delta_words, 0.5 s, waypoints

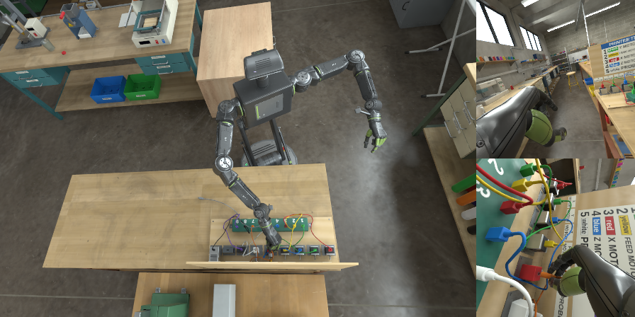R -41 1393 160, -34 74 -58, 86 -1 -51, 0, tips 14 39 124, 24 57 126, 6 52 125, -10 43 56, -22 41 51. L 505 1260 632, -27 78 -56, -32 48 82, 23, tips 15 -21 125, 15 -73 125, 7 -44 74, -10 -40 66, -21 -39 60. Base. Camera 1492, -13 89 44, 99 15 0

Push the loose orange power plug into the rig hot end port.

R left 2 down 6 away 1 tipaway 0 close 1t503515495i498492497m500493497r500500500l501499500 L right 0 close 1t500500500i500500500m500500499r500499499l500500500 B500500500
